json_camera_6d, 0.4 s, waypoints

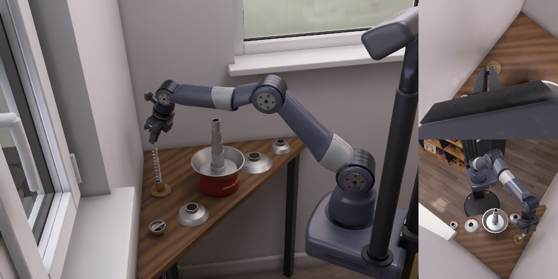R -201 -1 1639, -30 68 67, 50 -48 72, 8. Camera 1102, -6 -85 -53
{"arm": {"position": [-0.201, -0.001, 1.639], "rotation": [-0.809, -0.555, 0.193, 0.503, -0.484, 0.716], "gripper": 0.008}}

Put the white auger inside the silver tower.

{"arm": {"position": [-0.203, -0.021, 1.626], "rotation": [-0.808, -0.556, 0.193, 0.503, -0.483, 0.716], "gripper": 0.007}}
